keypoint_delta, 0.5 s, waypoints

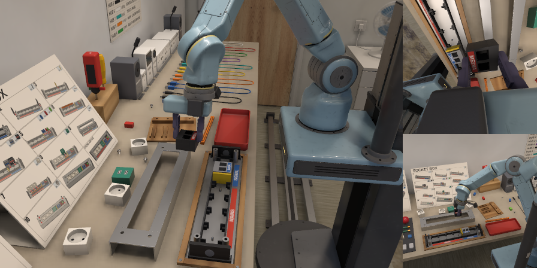R -6 409 705, -4 98 -17, -98 0 22, 44. Base. Camera 1405, 0 50 87, 100 -1 0

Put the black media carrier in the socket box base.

R588525565494499507512500496 B500500500
